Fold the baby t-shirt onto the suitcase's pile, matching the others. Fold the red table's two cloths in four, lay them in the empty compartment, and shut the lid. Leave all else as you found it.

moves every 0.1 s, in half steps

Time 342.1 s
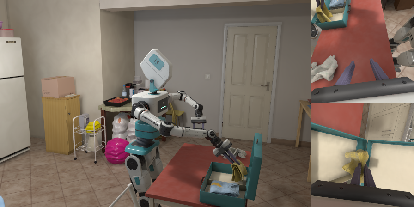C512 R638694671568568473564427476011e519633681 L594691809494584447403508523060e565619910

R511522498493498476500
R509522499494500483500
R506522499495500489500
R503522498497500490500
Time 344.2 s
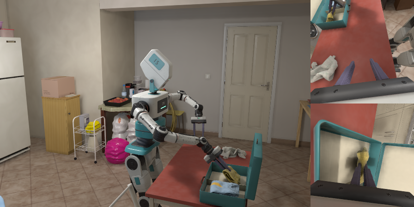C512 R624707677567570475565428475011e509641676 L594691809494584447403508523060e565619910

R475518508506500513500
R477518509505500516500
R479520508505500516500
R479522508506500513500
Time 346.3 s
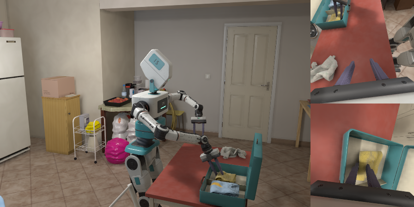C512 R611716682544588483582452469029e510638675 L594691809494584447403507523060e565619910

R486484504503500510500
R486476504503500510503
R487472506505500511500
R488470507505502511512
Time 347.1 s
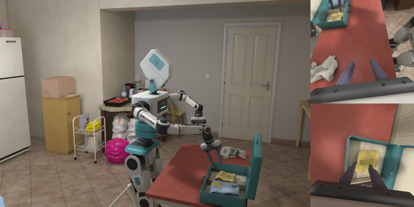C512 R607700684533594488587465464060e512629674 L594691809494584447403507523060e565619910

R518446510506514499500
R530440515507524496520
R536438518507528493500
R534442514507526493500
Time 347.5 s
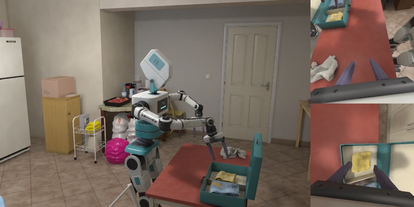C512 R613687687534593487578464448090e517625677 L594691809494584447403508523060e565619910

R520466509504516495500
R507490503
hold
hold
R506506522508500498500 L523500491501486502500
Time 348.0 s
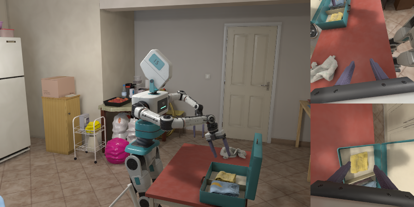C512 R615684688535593486575464444090e519623678 L594691809494584447403508523060e565619910

R513510544514502496500 L546500484499470503503
R515514552516504495500 L553500479499466503500
R513512553516504495500e507508507 L551502480502466503500
R513512553518502496500 L551500480502466503500
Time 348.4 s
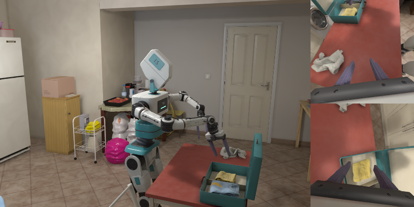C512 R618686697537593495572467439090e521626680 L603691805503584447400505502060e569621907

R515512552518502496500 L551500483501466502504
R513512553517504497500 L552500482501466502500
R515510552516504495500 L552500482501466502505
R514512550516504495500 L552500482501466502500
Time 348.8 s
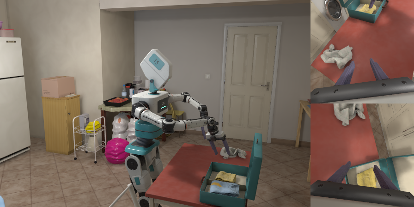C512 R621688709540591506570474434090e522629683 L615692801515585450403503477060e575622901

R514512550517504494500 L550500481501466502500
R513510553517502494500 L551500483501464502500
R513510553516502495500 L552500485501464502500
R515512552517504497500 L551500483501466502500e529498463
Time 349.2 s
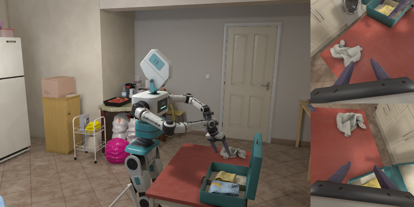C512 R624691722544588517567480428090e523634685 L628692797527586457414502449065e581624894

R514510550517504497500e507514512 L551500483501466502503e527500460
R514510550516504495500e505514511 L549502484502466503500e527504460
R515510552516502495500e503516512 L547502485500466504500
R515510552517502494500 L549500484501466502500
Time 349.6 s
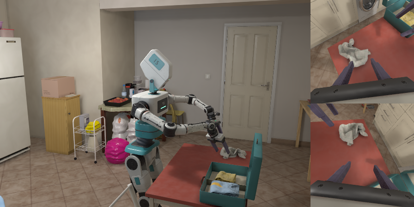C512 R627694731547585525565487425090e525637688 L637692793534587465428500431068e587624885

R514510550517504494500 L549500484501466502500
R512512551516504495500 L549500484501466502500
R512510551516504495500 L549500484501466502500
R514510550517504497500 L549500484501468502503
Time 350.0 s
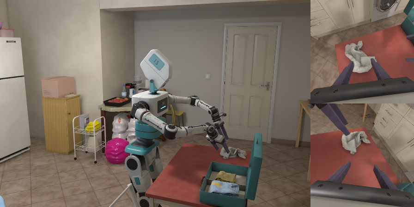C512 R630696743551579535562494422090e526642692 L648692790540588475448499414068e592626874

R515510547516502495500 L546500486501470502500
R508504528510502497500 L528502492501480502500
R501502509
R500498500
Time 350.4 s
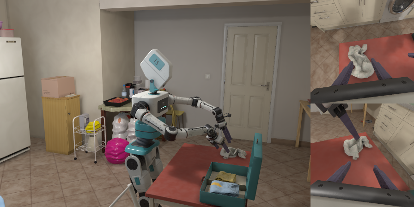C512 R633697751554574541560500420090e527645695 L656692788542589484465499406071e595626866

hold
hold
hold
R489500493502502499500 L515510491497512495494
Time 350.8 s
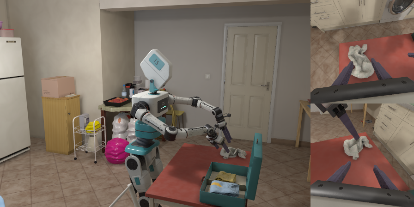C512 R632697751554574541560500420090e527645695 L656692787542589483463499407071e595626866

R477500486501504497500 L531522481495524491489
R473500483501506497500 L538526477495528491500
R472502484503508498500 L537524475495528491484
R471502483503506498500 L535526476495526491500e500512488
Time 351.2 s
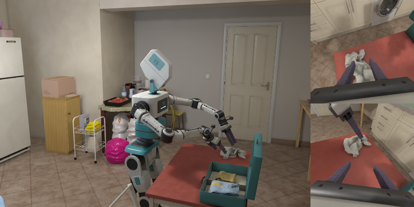C512 R626697747557572539556500417090e521647689 L664698782543585470445499417055e594630865

R473500483501506497500 L535526476494526490495e502512485
R473500483501506497500 L535524476494528490500
R473502486502506499500 L534526479495526491500
R482500490502504499500 L528526481496522493500
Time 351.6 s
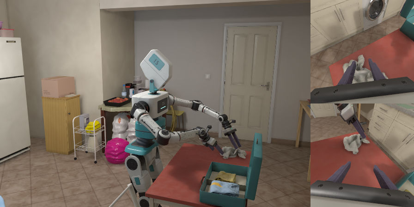C512 R620697744560571537552500415090e514649683 L672704777541581459429499429050e594633860

R491500496 L521530485497518495500
R496500498 L517530485498516497500
R496500498 L515532486498514497496
R495500499 L517530485498514497500
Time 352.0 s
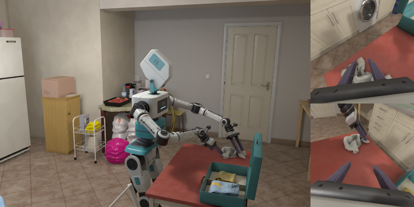C512 R619697743561571537552500415090e513649682 L676711774538579452421500438050e594639854

R495500499 L515528486498514497500
L508518490499508498500
hold
L501500502
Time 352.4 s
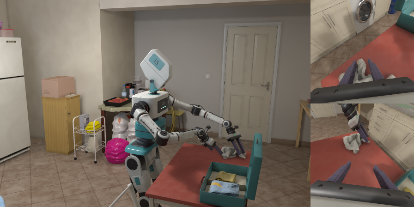C512 R619697743561571537552500415090e512649682 L677714772536579450418500442046e593642848

hold
hold
hold
L501508497500502500500
L504518495
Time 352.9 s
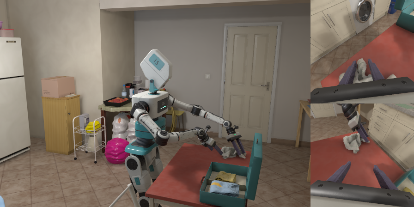C512 R619697743561571537552500415090e512649682 L678715772536579450418500443046e593642847

L505524492
L505522492
L504520495
L504520495
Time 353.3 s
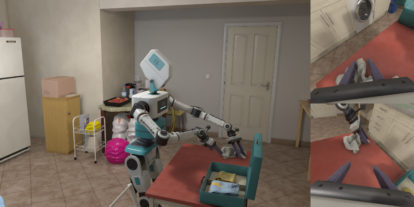C512 R619697743561571537552500415090e512649682 L678720771535579449418500443046e592645841

L502512496
L501504497500500500500
hold
L500500500500500500491
hold
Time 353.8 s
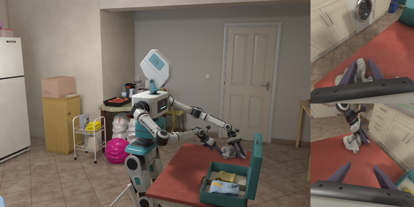C512 R619697743561571537552500415090e512649682 L679721770535579449418500443046e591645838

hold
hold
hold
hold
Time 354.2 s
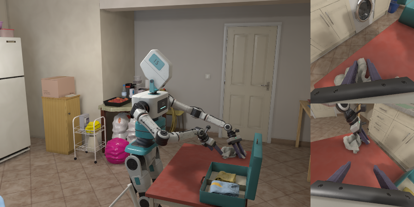C512 R619697743560571537552500415090e512649682 L679721770535579449418500443037e591645838

L500500500500500500491
hold
hold
hold
L500500500500500500490
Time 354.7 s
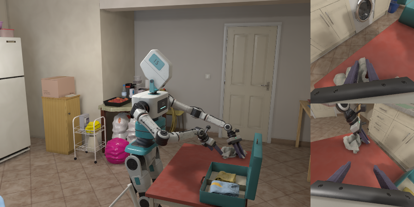C512 R619697743560571537552500415090e512649682 L679721770535579449418500443028e591645838

hold
hold
hold
L500500500500500500492
